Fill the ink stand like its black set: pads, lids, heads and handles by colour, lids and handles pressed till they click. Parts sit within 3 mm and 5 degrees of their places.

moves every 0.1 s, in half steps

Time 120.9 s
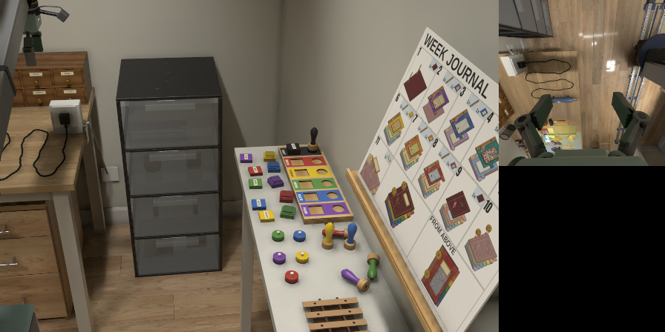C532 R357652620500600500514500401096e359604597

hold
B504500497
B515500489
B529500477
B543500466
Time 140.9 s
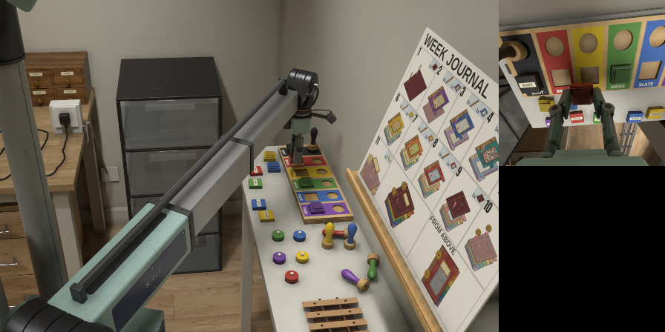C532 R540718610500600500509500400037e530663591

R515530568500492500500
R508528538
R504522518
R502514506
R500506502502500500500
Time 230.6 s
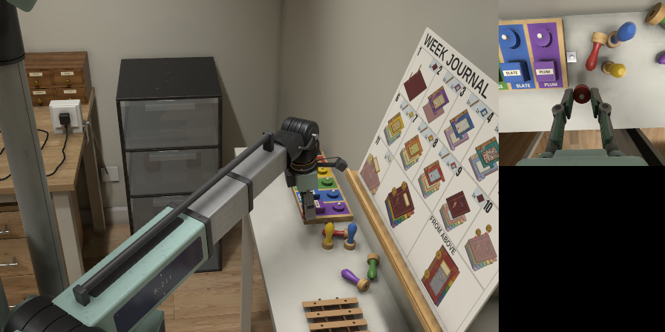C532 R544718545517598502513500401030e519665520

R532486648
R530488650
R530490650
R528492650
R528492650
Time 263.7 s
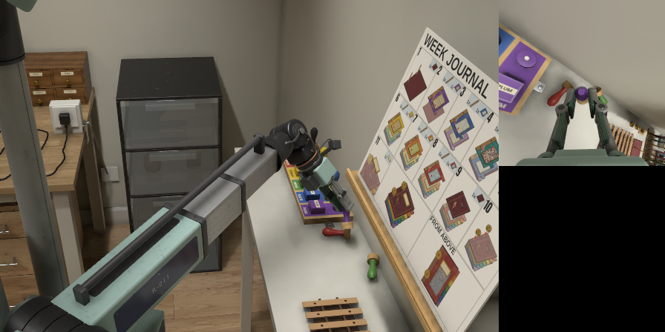C532 R564710538564576488550447432021e514669524

R501488572570542487500
R501488578570542491500
R503488582568542493500
R503490584564540495500
R503494582558534497500
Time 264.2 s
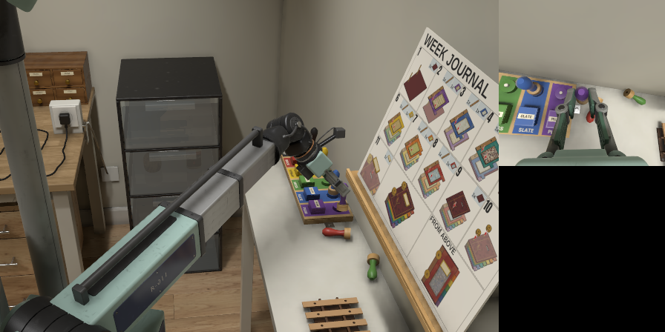C532 R564708552567574502527479406021e513668529

R503500568546526497500
R501506552534518500500
R500510530
R500512516510506500500
hold
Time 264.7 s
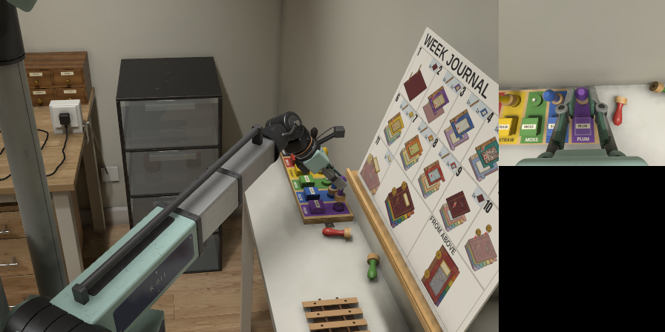C532 R564709562568572510514500401021e513669534

hold
hold
hold
R500508500
R502514500
R502520502
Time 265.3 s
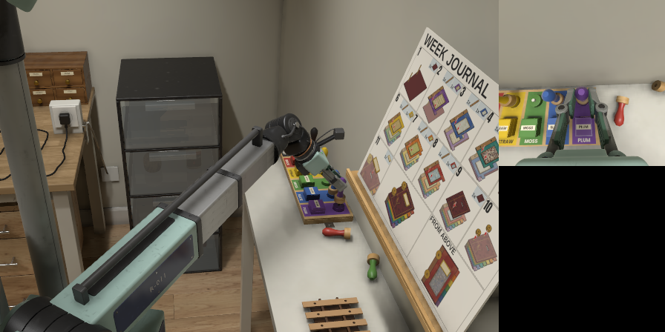C532 R564710562568572510514501401021e513671535

R502520502502500502500
R500520502
R500518500
R500514500500500500500
hold
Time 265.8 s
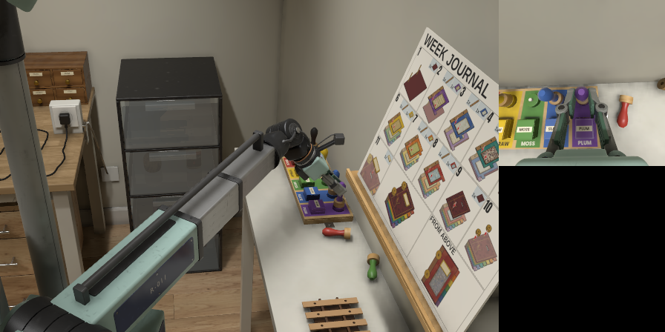C532 R564714562568572511514502401021e513674535

hold
hold
R500502500500500500514
hold
hold
hold
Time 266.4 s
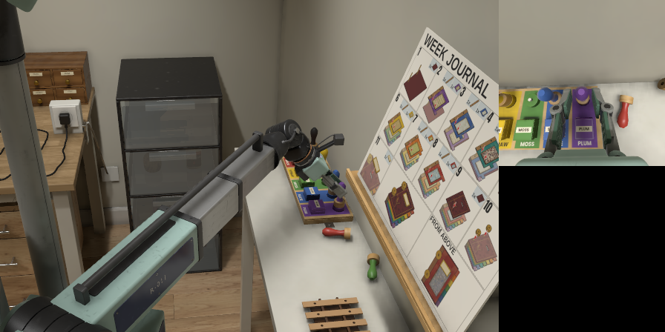C532 R564714562568572511514501401036e513674535

hold
hold
R500494500498500508500
R502480500496500520500
R504468498494500534500
R504458500494500542500
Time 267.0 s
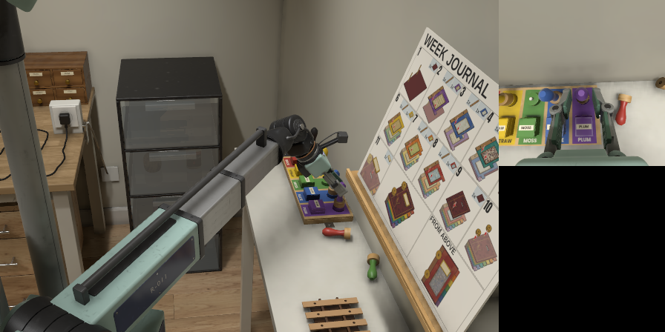C532 R565712562562578510514501401036e516670535

R502456500493500544500
R504458500493500546500
R504466500493500546500
R504476500493500546500
R504488500493500546464
